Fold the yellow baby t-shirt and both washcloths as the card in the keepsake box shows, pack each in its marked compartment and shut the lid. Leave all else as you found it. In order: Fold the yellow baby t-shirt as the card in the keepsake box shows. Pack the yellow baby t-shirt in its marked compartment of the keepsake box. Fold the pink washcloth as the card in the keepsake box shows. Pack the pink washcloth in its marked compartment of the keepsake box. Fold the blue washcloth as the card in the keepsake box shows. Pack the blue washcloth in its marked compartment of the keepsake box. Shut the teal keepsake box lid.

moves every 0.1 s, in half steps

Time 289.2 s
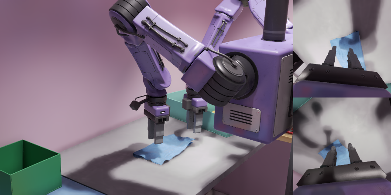C517 R546646616500600499543499410038e587519632 L510644584500600500458500591038e490531526

R500500500500506500500 L500498506499508498500
R500498500500516500500 L499496515499516496500
R500498500500526500500 L498494528498528494500
R500498500502534499500 L499494536498538494500
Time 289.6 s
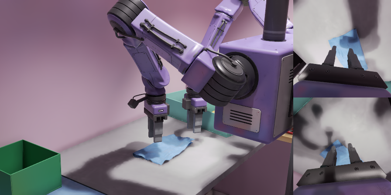C517 R546646616500600499537499407038e587519631 L509643586501600500465501594038e489532526

R501498502502538499500 L501494544498542492500
R501498502502538499500 L505496547498544492500e487542519
R501498502500540500500 L508496550498544492500
R501498502500540500500 L510498551498546492500
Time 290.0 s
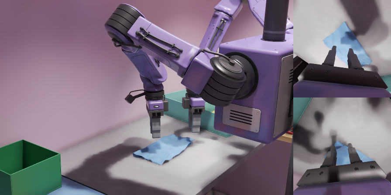C517 R546645617501600500512500401038e585517627 L510642594506600497492504600038e487539529

R501500502500540500500 L511498553499546492500
R501500502501540502500 L511500555499546492500
R501500502501540502500 L514500556499544492500
R501500502500540500500 L515500558498542492500
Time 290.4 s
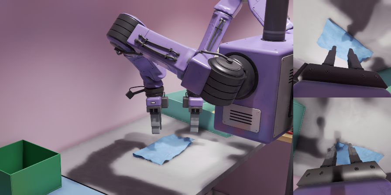C517 R546645617500600500489500401038e584516624 L512642603509599494519504598038e487545535

R499500503498542501500 L518500562498540494500
R497502505496544501500e499502503 L519502565498538494500
R496506508496546501500 L523504570498538494500
R493508511494546502500 L526506574498538492500
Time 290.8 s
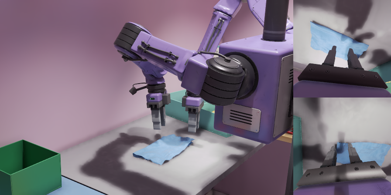C517 R546646618499600499464498407038e584516623 L515642614511599490540505591038e491552544

R491510511494544502500 L530508574498536492500
R490514509494544502500 L533512576498534494500e556562564
R490518509496536501500 L540522573499530496500
R490524507498528501500 L546534569499524496500
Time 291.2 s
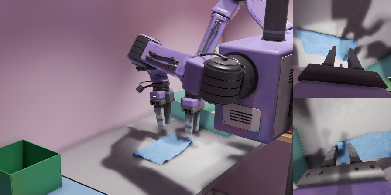C517 R544648619498600496443496418038e582518624 L520645627513598485557505582038e500562555

R491524505 L545544555
R495524504500508500500 L537546543
R497516503 L524534524
L512518511
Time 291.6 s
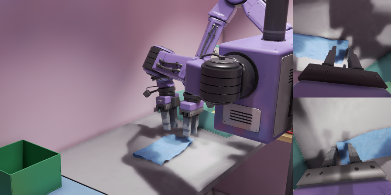C517 R543652620498600496439495421038e579520624 L526652634513598484561505579038e511571563

L503506503
hold
hold
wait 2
R497508499 L498508501
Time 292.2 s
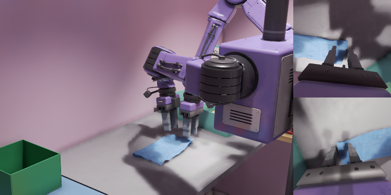C517 R543652620498600496439495421038e579521624 L526652634513598485561504579038e512571563

R497516497 L496516501
R495528497 L496528501
R492534496498500501500 L495532504
R493532498 L497532503500502500500
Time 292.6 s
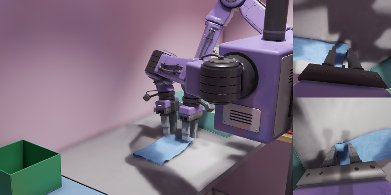C517 R542656620498600496439495421038e576524624 L526656634513598485561504579038e513574563

R493524498 L497526503
R497514499
hold
hold
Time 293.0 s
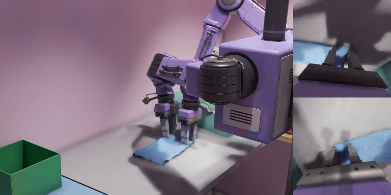C517 R542659620497600495439495421038e574526624 L525659635513598485561504579038e515577564

R500500500501500502497
hold
hold
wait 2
L499502498
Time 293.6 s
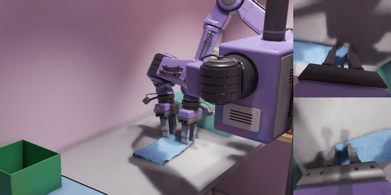C517 R542659620497600495439494421035e574526624 L525659635513598485561504579038e515577564

R500502500500500500503 L499504498
R500506500 L499506498
L502506499
R499506498500500500497 L502506499
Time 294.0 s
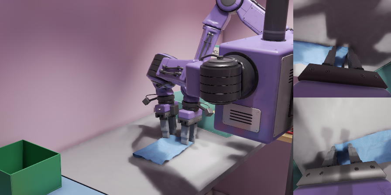C517 R542660620497600495439494421038e573527624 L525660634513598485561504579038e515577564

R499506498 L502508499
R499508498 L501508497
hold
R499508498500502500496 L501508497498500501494
